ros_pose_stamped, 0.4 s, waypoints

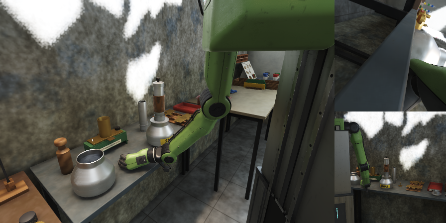R 424 -326 11, 75 -61 -26, 63 78 1, 12, tips 16 28 124, 15 66 126, 6 44 67, -10 41 60. Base. Camera 170 320 480, 8 -94 -34, -100 -7 -2
pose: {position: {x: 0.4243, y: -0.3262, z: 0.0111}, orientation: {x: 0.266, y: 0.747, z: -0.201, w: 0.576}}
gripper: {position: 0.0116}
thumb: {thumb_x: 0.0160, thumb_y: 0.0284, thumb_z: 0.1241}
index: {index_x: 0.0152, index_y: 0.0663, index_z: 0.1257}
middle: {middle_x: 0.0063, middle_y: 0.0437, middle_z: 0.0675}
ring: {ring_x: -0.0100, ring_y: 0.0414, ring_z: 0.0600}
base: {forward: 0.0000, left: 0.0000, turn_left: 0.000}

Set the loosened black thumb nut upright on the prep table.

pose: {position: {x: 0.4221, y: -0.3241, z: 0.0102}, orientation: {x: 0.265, y: 0.750, z: -0.197, w: 0.572}}
gripper: {position: 0.0000}
thumb: {thumb_x: 0.0163, thumb_y: 0.0312, thumb_z: 0.1230}
index: {index_x: 0.0153, index_y: 0.0611, index_z: 0.1246}
middle: {middle_x: 0.0061, middle_y: 0.0437, middle_z: 0.0671}
ring: {ring_x: -0.0100, ring_y: 0.0414, ring_z: 0.0601}
base: {forward: 0.0001, left: 0.0000, turn_left: 0.000}
